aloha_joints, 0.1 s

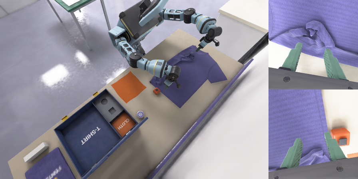R joints 135 20 -100 47 102 -95 26, 680 -236 905, -4 -1 -100, -1 -100 1, 46. L joints 140 18 -100 43 109 -109 26, 639 223 967, -21 1 -98, 0 -100 -1, 45. Torso joints 302. Base. Camera 889 -745 1850, -37 26 -89, 68 73 -6
[2.442, 0.309, -1.749, 0.759, 1.910, -1.898, 0.461, 0.41, 2.352, 0.357, -1.745, 0.817, 1.780, -1.655, 0.461, 0.42, 0.302, 0.000, 0.000, 0.000]

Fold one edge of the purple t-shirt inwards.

[2.442, 0.308, -1.749, 0.759, 1.910, -1.900, 0.461, 0.41, 2.352, 0.356, -1.745, 0.817, 1.781, -1.656, 0.461, 0.42, 0.302, 0.051, -0.002, -0.002]
